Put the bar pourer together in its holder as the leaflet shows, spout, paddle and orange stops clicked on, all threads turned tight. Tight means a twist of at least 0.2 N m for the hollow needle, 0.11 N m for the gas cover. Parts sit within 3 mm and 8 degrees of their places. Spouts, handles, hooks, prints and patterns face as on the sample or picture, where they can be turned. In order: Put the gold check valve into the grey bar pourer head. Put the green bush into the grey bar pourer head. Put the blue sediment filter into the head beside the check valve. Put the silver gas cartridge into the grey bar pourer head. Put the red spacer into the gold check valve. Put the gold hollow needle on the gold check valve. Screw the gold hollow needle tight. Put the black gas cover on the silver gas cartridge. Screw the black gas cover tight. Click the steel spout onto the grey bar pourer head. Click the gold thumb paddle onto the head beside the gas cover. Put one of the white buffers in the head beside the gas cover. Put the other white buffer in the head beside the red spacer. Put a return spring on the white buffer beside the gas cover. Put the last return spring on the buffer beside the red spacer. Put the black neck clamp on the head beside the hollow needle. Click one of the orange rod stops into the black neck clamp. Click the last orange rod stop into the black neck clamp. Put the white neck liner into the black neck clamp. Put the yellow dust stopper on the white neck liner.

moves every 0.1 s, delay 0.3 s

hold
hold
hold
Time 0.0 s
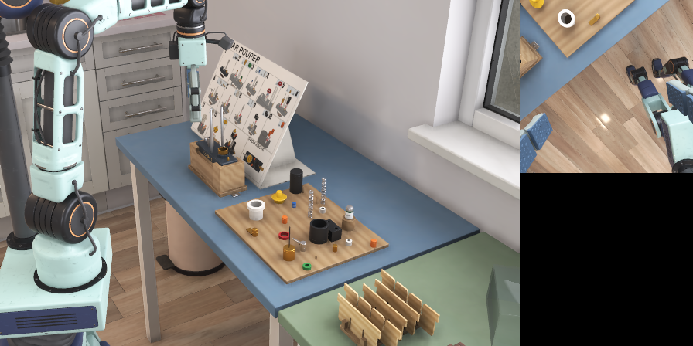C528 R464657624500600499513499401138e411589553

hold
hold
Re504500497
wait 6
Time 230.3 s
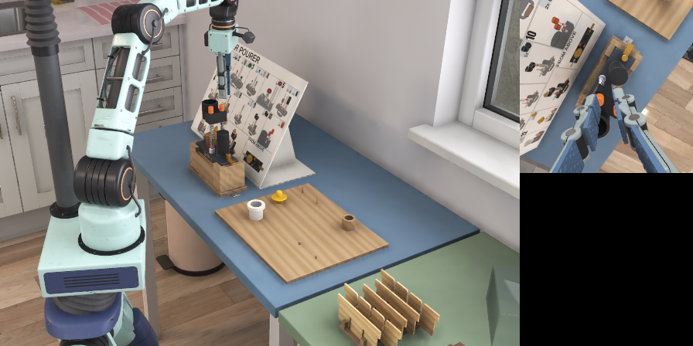C528 R479676701500600500482500402026e433604623

R512515469499482500500
R512514469500482500500e499491484
R513514469500482500500
R513514469500482499500
R513515469499482499500
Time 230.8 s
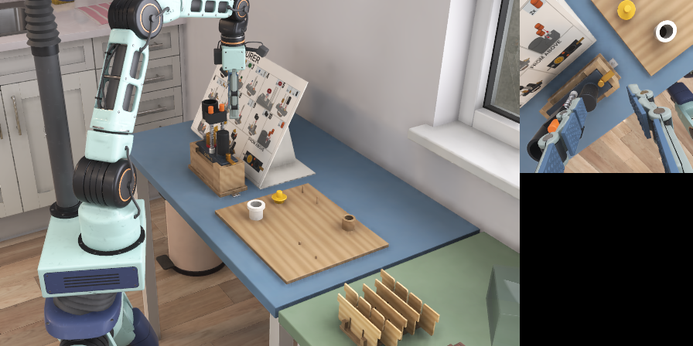C528 R485683686500600500513500401056e434599614

R512514469499482500500
R513514470500482500500
R513515469500482500500
R513516469500483499500
R512518470499483499500
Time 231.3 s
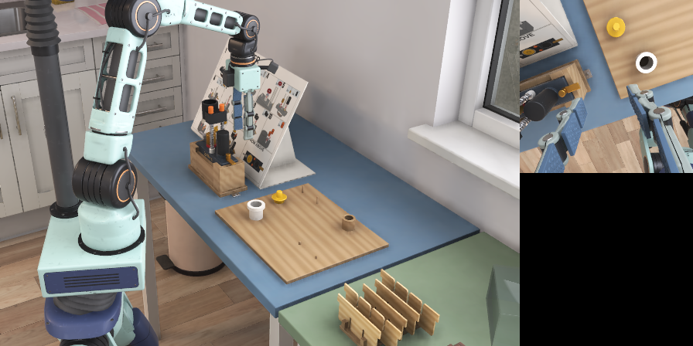C528 R492691669500600500545500411056e435595606

R511526474499484500500
R509534479500487500500
R506542487500493500500
R502546494
R500543500500499499500
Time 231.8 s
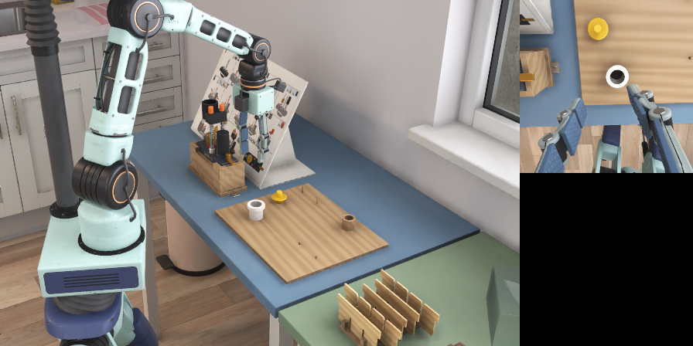C528 R499703651499600500573501432056e439594601

R500535501
R500525499
R500517499
R500508500
R500502501
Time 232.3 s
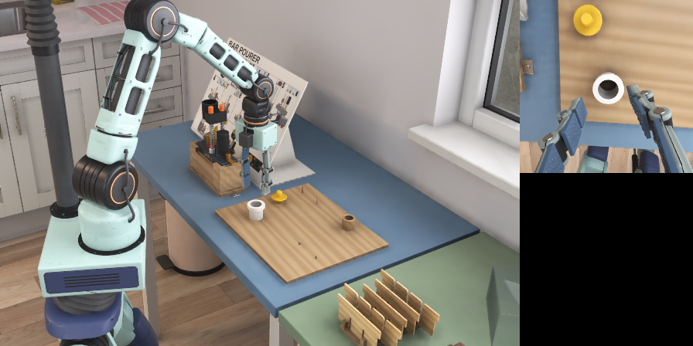C528 R500724649500600500577500436056e445599608

hold
hold
R500503500
R500508499
R500512499
R500512499
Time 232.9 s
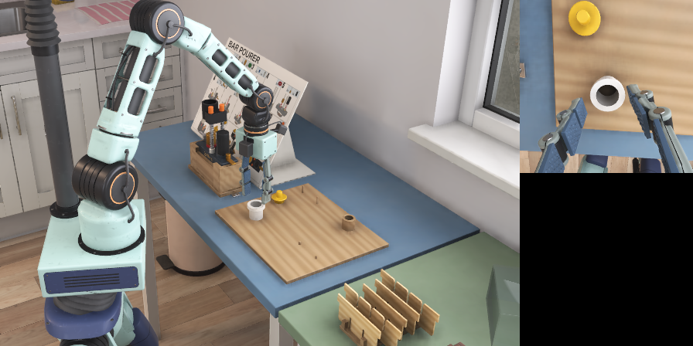C528 R500729649500600500576500435056e446600609

R500510499
R501507500
R500505500
hold
hold
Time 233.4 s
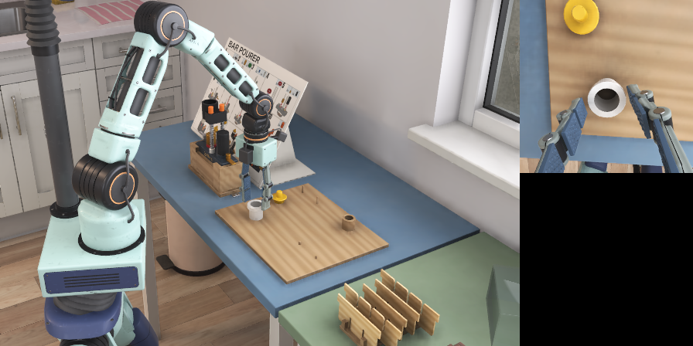C528 R500734648500600500576500435056e449602612

R500500500500500500480
hold
hold
hold
hold
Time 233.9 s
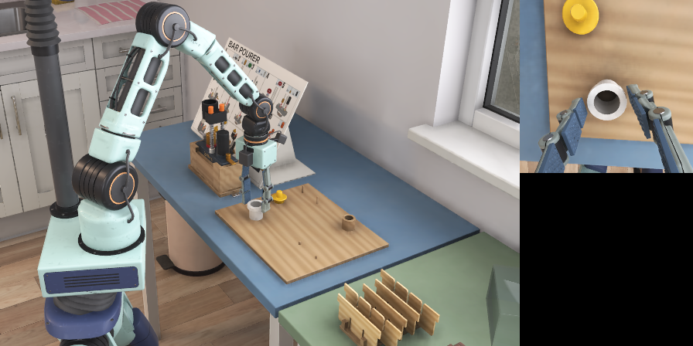C528 R500735648500600500576500436049e449602612

hold
hold
hold
R500491500e494498500
R500481500
R500468500
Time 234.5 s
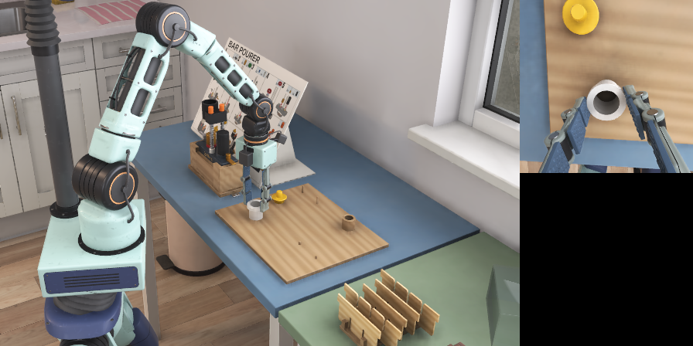C528 R500735648500600500576500436047e449602612

R501458499
R500450500
R499447501
R498449505499498501500
R495455510499495501500
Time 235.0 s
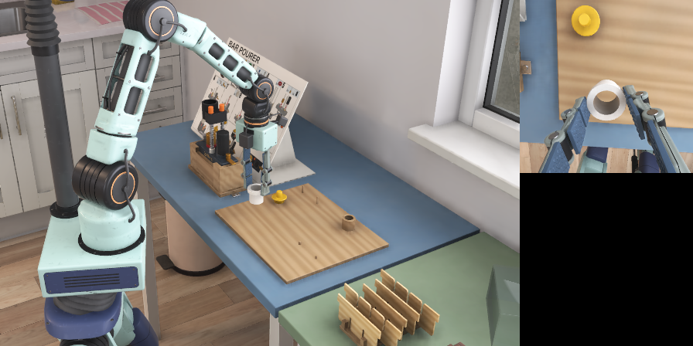C528 R500716648500600501576500435047e441596604

R490461521499489500500
R485468530500485500500
R482476535500483500500
R482480537500481500500
R481482537500481500500
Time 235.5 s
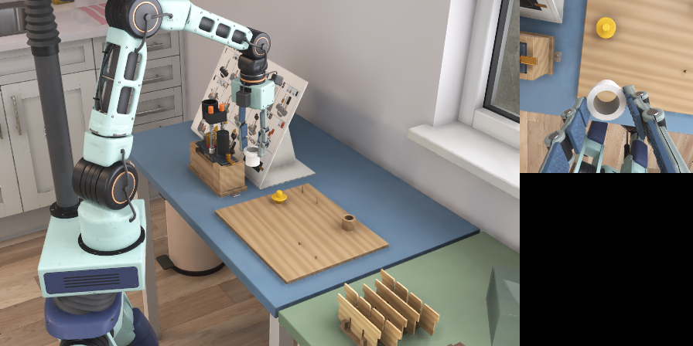C528 R496693657500600500585500447047e436593599

R481482536500481501500
R481481537500481501500
R482482537501481500500
R482482536501482500500
R481481536500482500500e500509521
